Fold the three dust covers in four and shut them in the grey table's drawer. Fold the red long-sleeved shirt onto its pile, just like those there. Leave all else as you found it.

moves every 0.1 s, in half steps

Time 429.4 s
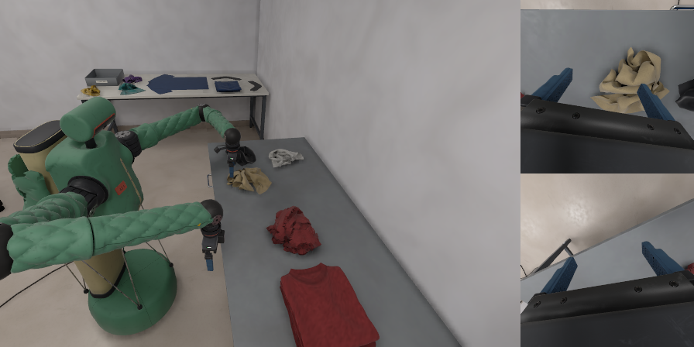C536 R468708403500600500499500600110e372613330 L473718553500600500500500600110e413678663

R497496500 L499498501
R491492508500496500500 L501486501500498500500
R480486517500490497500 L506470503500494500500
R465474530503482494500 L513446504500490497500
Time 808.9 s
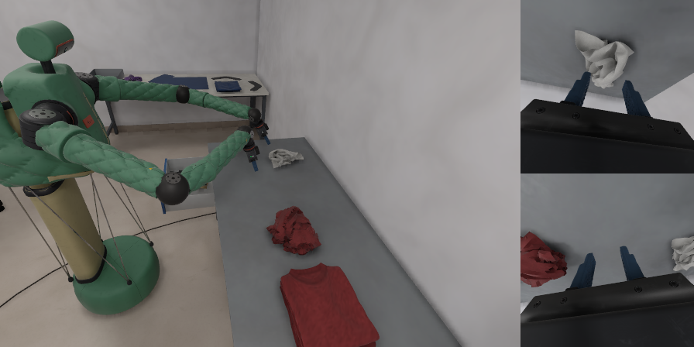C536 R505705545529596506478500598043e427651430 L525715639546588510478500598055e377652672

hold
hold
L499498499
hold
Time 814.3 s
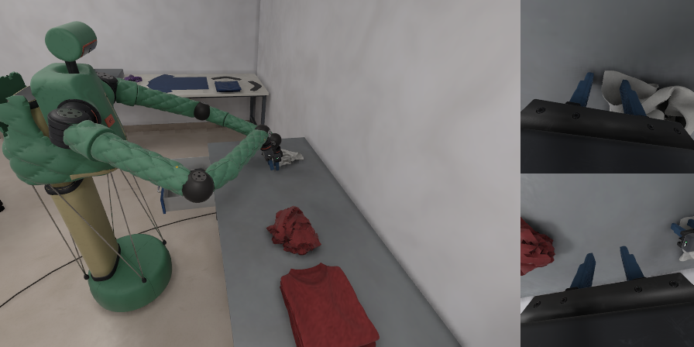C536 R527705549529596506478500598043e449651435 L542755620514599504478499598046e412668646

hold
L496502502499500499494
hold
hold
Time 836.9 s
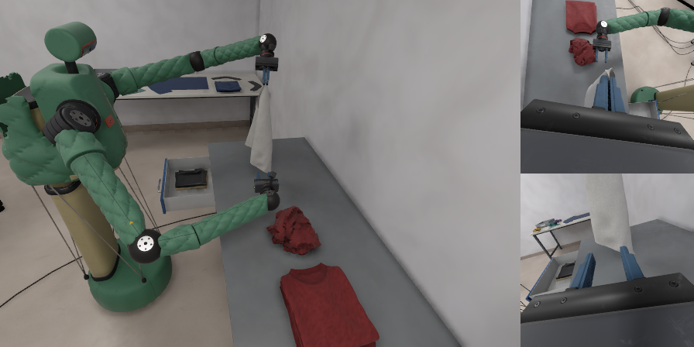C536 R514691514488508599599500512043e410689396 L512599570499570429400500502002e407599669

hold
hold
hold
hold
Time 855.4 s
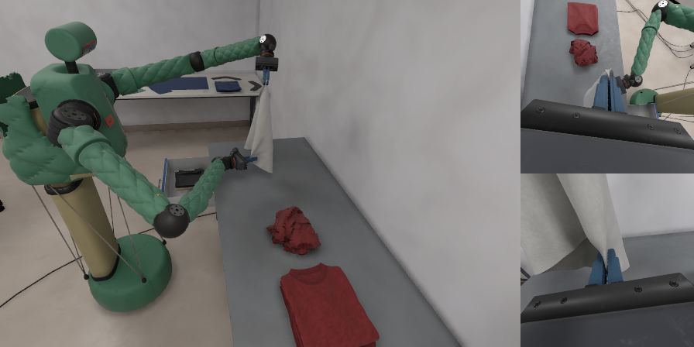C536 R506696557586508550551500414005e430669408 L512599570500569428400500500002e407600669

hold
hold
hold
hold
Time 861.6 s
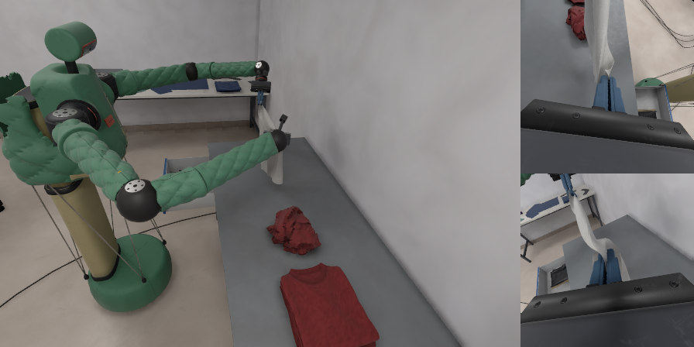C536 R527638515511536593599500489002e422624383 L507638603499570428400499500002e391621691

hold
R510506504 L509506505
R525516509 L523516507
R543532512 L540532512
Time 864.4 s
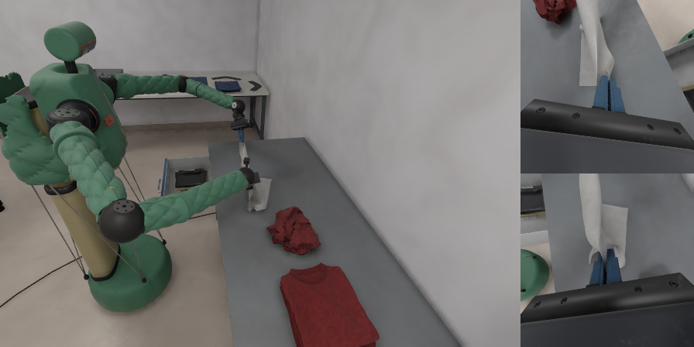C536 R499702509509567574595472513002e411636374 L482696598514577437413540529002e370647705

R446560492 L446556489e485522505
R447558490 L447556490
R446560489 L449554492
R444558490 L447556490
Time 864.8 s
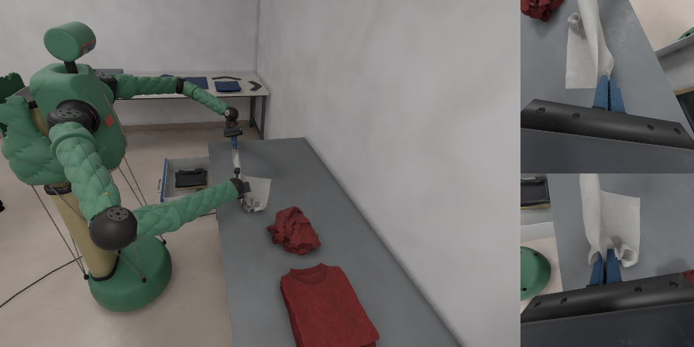C536 R487716506510567574595472513002e407640371 L471709595514577437413540529002e364651708

R446558492e493514496 L446556489
R451560491 L447554490
R456564495 L447556490
R464570498 L453558490e487526499
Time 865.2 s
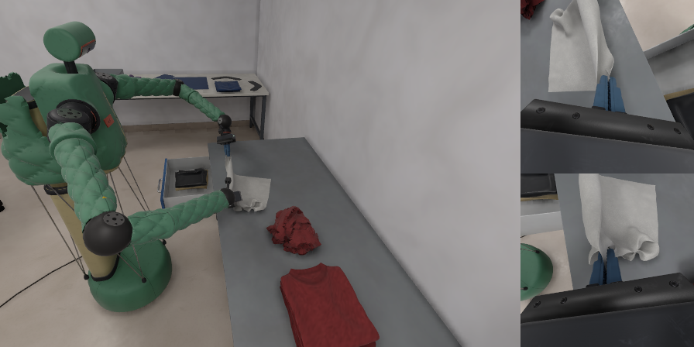C536 R478727504509567574595472513002e404643369 L462719593514577437413540529002e359655709

R473570503 L455558487e493524496
R483560504 L468548488
R489544503 L480538493
R493522502 L490520496
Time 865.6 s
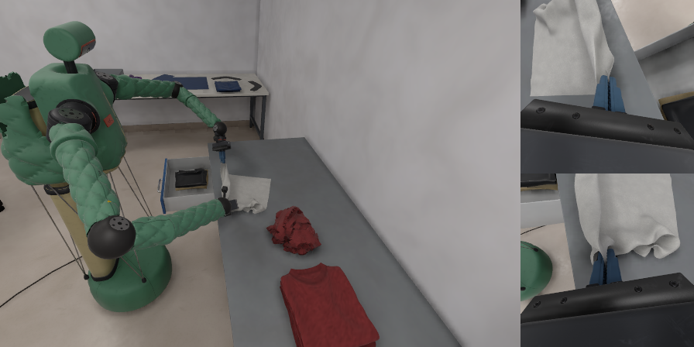C536 R474742505509567574595473513002e404648370 L454732590514577437413540529002e357659709

hold
hold
hold
hold
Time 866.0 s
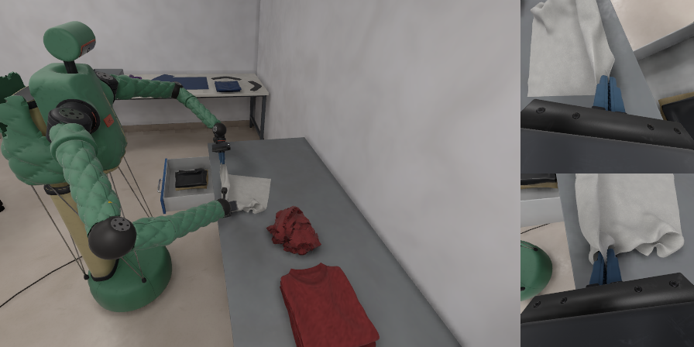C536 R473743505509567574595472513002e404649371 L454733590514577437413540529002e357660709

hold
L500498500
hold
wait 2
R499496501500500500518
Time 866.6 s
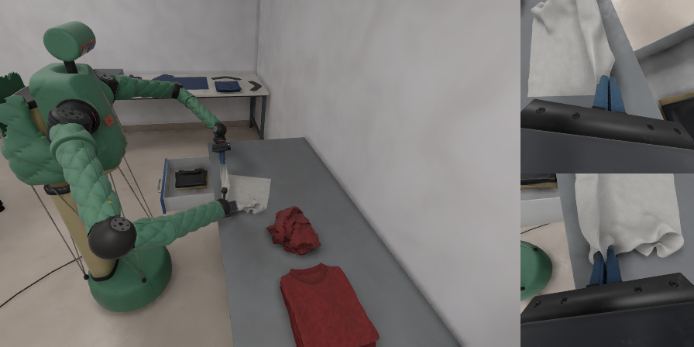C536 R473743505509567574595473513002e404649371 L454733590514577437413540529002e357660709

hold
hold
hold
R496496502499500499520
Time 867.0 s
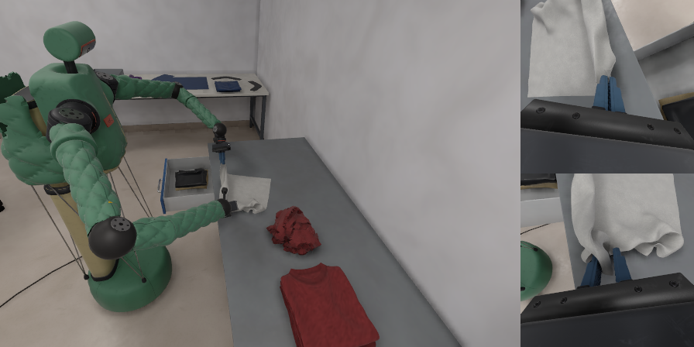C536 R473743505509567574595473513030e404649371 L454733590514577437413540529002e357660709

hold
hold
hold
R499494499
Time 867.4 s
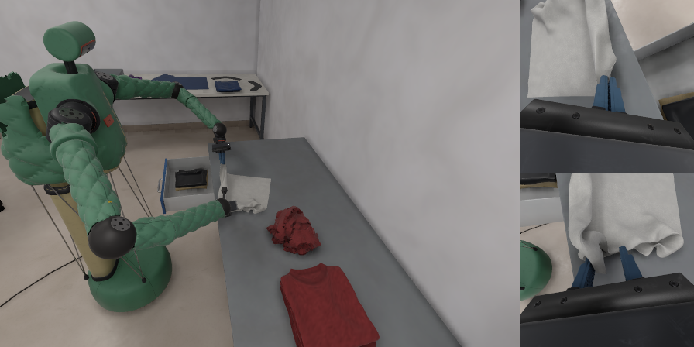C536 R473743505510567574595472513040e404648371 L454733590514577437413540529002e357660709

R498480490
R496462480500500500503
R494442468
R494432462500498500504
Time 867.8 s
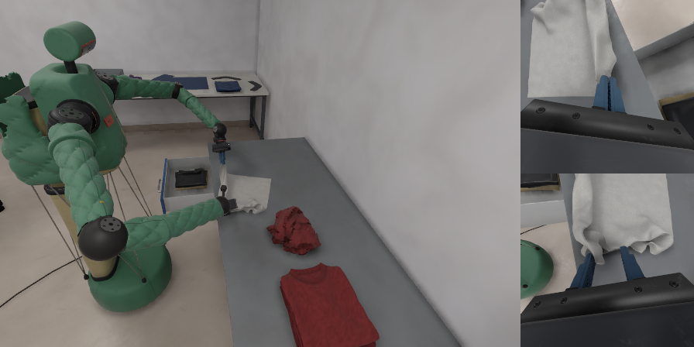C536 R473735500510567574595472513044e400645367 L454733590514577437413540529002e357660709

R498438472496492496500
R507454493491484492500
R515472513488478487500e535492524
R519486527486474485500 L500500503
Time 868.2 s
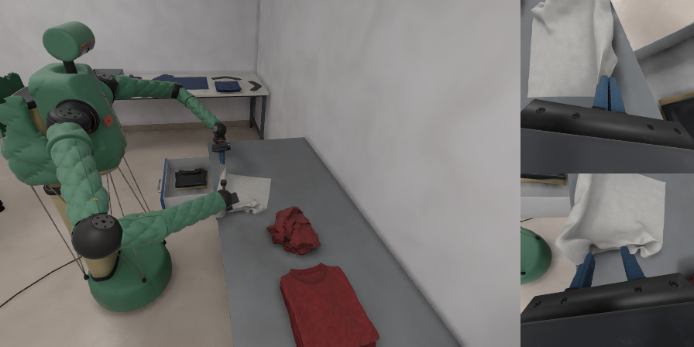C536 R475727498506571570591467526044e399641366 L454733590514577437413540529002e357660709

R522490536485470484500
R520492534483470483503
R520494534485472481500
R520492531485472481500
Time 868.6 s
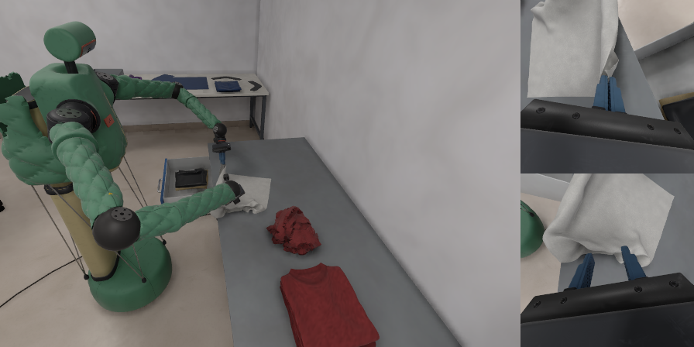C536 R480726505501577563579461547047e408641372 L454733590514577437413540529002e357660709

R520492534483470483500
R523492534483470483500
R523492534485472484500
R523492534485472484500e553494552
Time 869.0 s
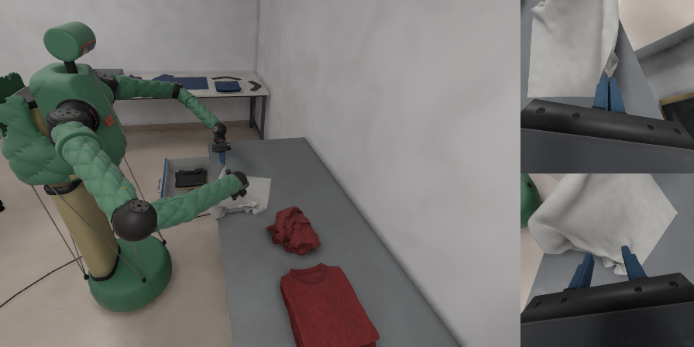C536 R485725512498584554562459566047e417641380 L454733590514577437413540529002e357660709

R522492533483472483500
R522492533483472483500
R523492531485472484500
R524492533486472482503
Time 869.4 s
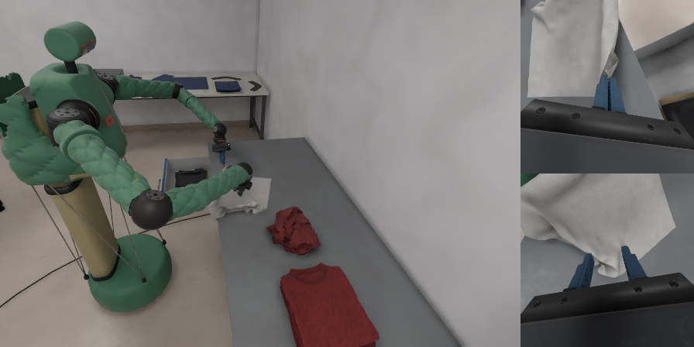C536 R490724518498590544542460582047e426639389 L454733590514577437413540529002e357660709

R524492533486472482500
R523492531483472483500
R524492533483472483500
R523494534486472482500e543492563
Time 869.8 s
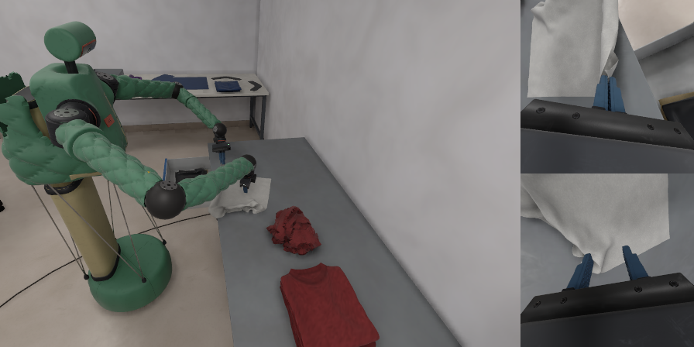C536 R496723525502594534520466592050e433637399 L454733590514577437413540529002e357660709

R522496536488470484500e542492564
R522496538488468487500
R519502541490468491500
R520506547491466492500
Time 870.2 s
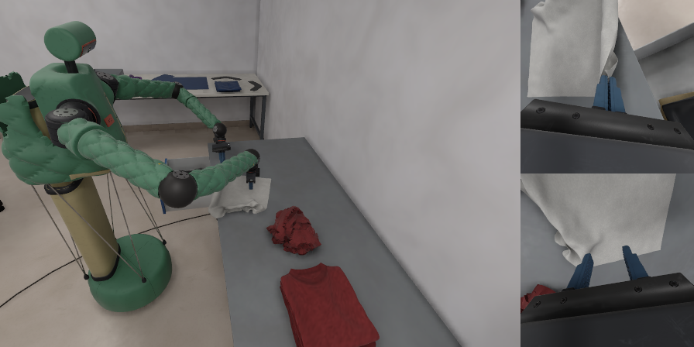C536 R501724533502596528496472596050e440635409 L454733590514577437413540529002e357660709

R518508549493466493500
R517510550494464495500
R517510547494466495500
R517508547493464493500e531506576
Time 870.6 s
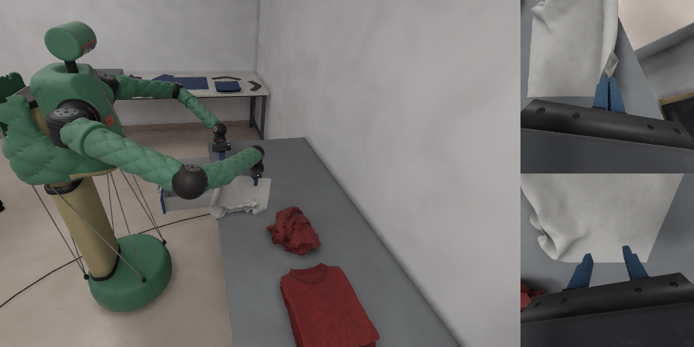C536 R505726544500597523471478593050e446637422 L454733591514577437413540529002e357660709

R517508547493466493500
R518508549493466493500
R518508549494464495500
R520508547494464495500
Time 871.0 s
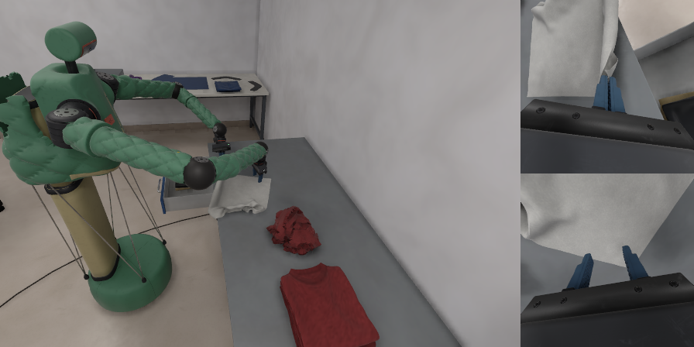C536 R509729554498598518447484583050e451637435 L454733591514577437413540529002e357660709

R518508546494466495500
R520508547494466492500e520510585
R519508544494466492500
R520508547493464493500
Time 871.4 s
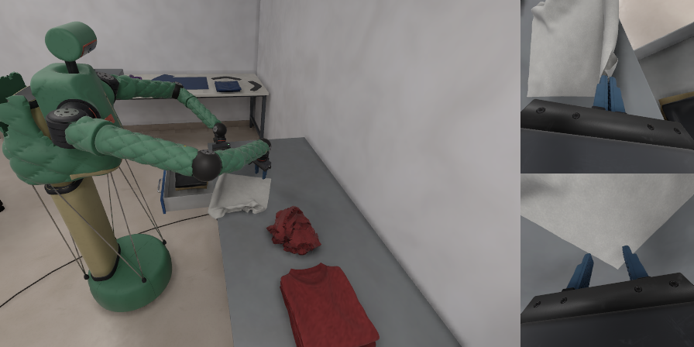C536 R513731564498599513428490568050e455638448 L454733591514577437413540529002e357660709

R518510546494464495500
R518508549494464495500
R520510547493466493500
R518508546493468493500
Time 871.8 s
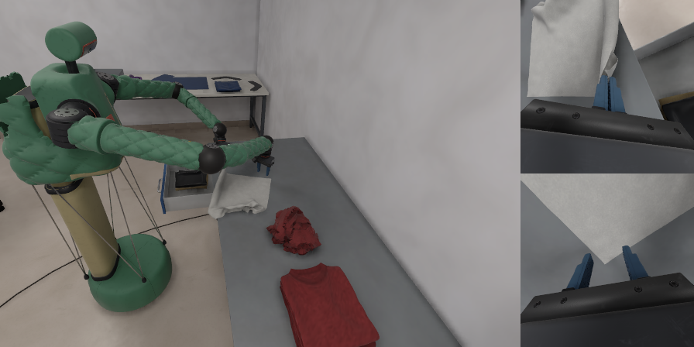C536 R518734574499600507412496548050e457640463 L454733591514577437413540529002e357660709

R510504525497480495500
hold
R498496496500498500500
hold
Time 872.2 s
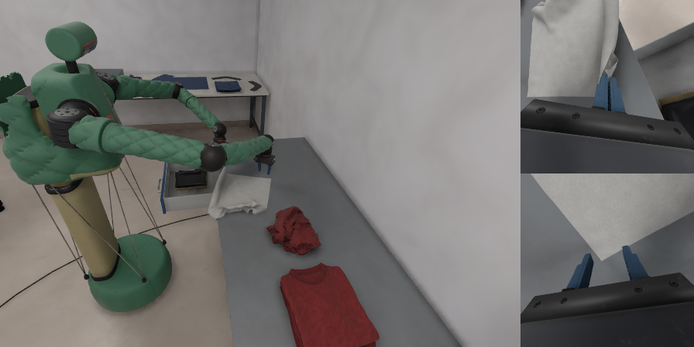C536 R519734576500600506409497542050e457641468 L454733591514577437413540529002e357660709

hold
R499498499
hold
R498498496
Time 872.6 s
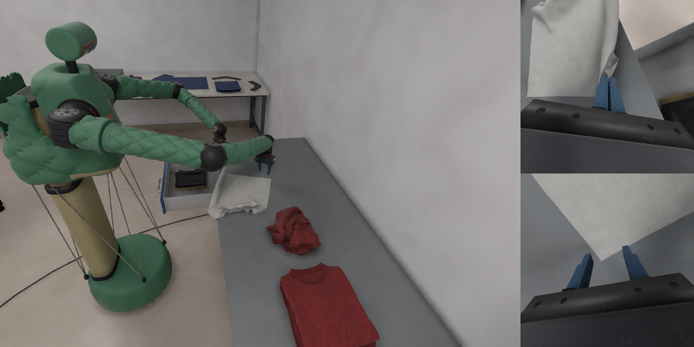C536 R519734576500600506409497542050e457641468 L454733591514577437413540529002e357660709

R498498493
hold
hold
hold
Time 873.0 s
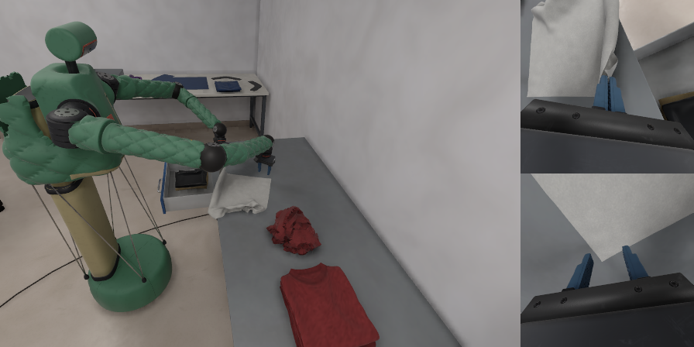C536 R519735576500600506409497542050e457641467 L454733591514577437413540529002e357660709

R505508515499486499500e498514547
R513524533496472496500e499522579
R516538542493464496500
R515546535493466499500
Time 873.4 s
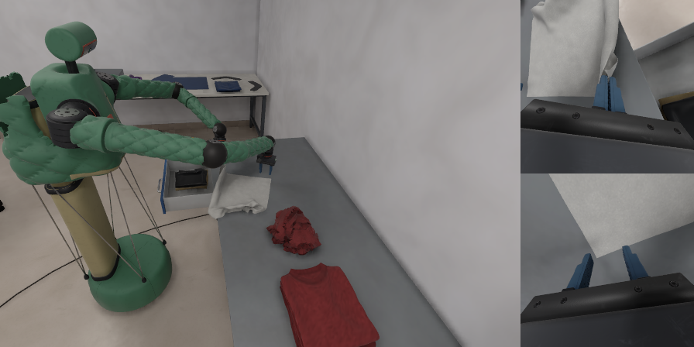C536 R522741582500600503403500525050e457643477 L454733591514577437413540529002e357660709

R513542525494472500500
R508532515496478499500
R503514505
hold
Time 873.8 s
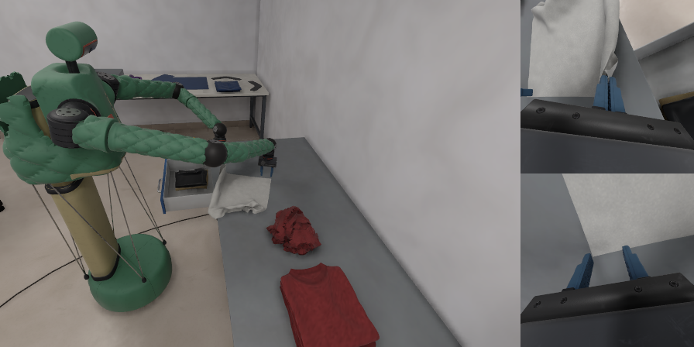C536 R524747586500600500401500512050e455648486 L454733591514577437413540529002e357660709

hold
hold
R496514499
R494530497
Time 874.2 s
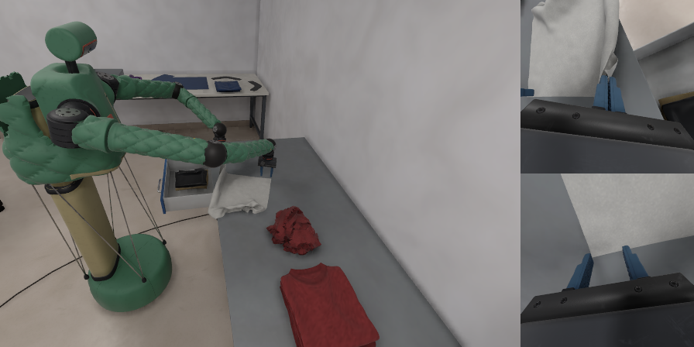C536 R523749586500600500401500512050e455649486 L454733591514577437413540529002e357660709

R494534497
R497528497e489528536
R497520497
R497514497
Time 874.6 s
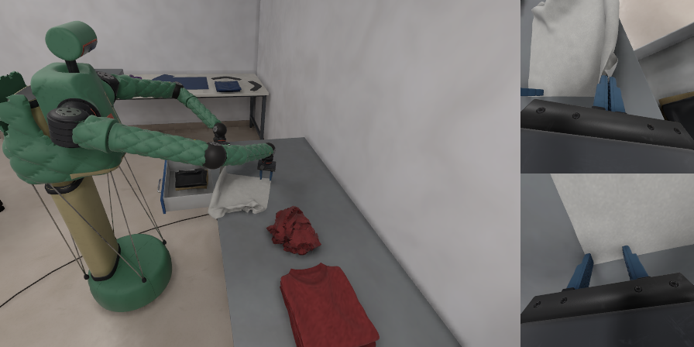C536 R523754586500600500401500512050e454652488 L454733591514577437413540529002e357659709

R497506497
R497506497500500500497
hold
hold
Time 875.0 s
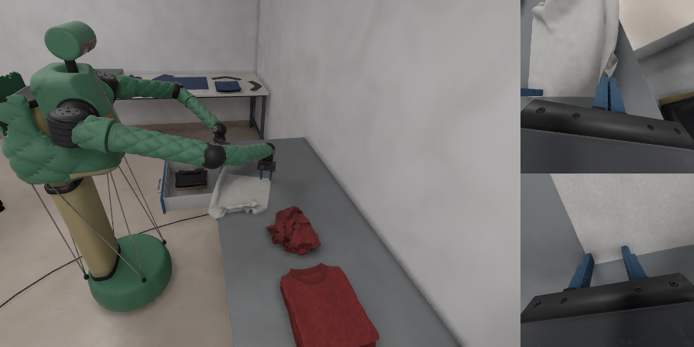C536 R523754586500600500401500512048e454652488 L454733591514577437413540529002e357660709

hold
hold
R497506497500500500495
hold
hold
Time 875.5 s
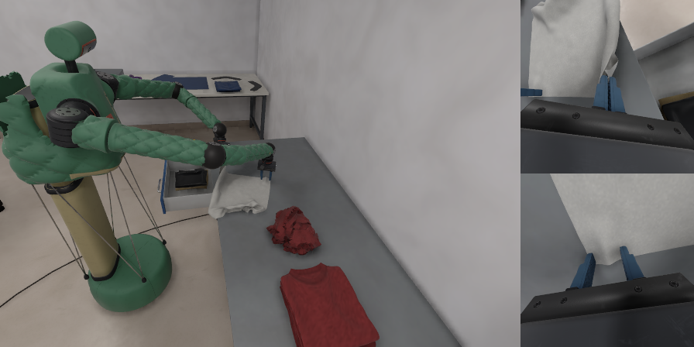C536 R523754586500600500401500513043e454652489 L454733591514577437413540529002e357660709

hold
R497506497500498500493
hold
hold
hold
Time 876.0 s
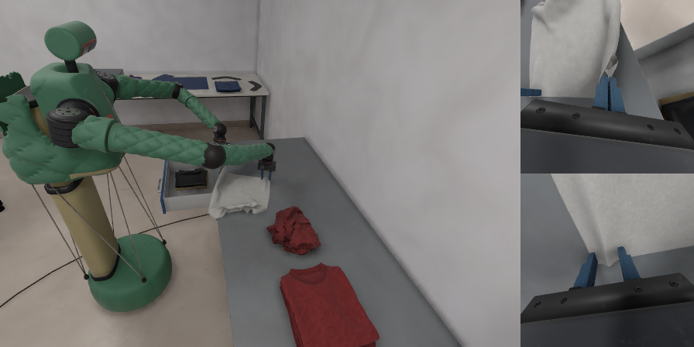C536 R523754586500600500401500512036e454652489 L454733591514577437413540529002e357660709

R496506499500500500492
hold
hold
hold
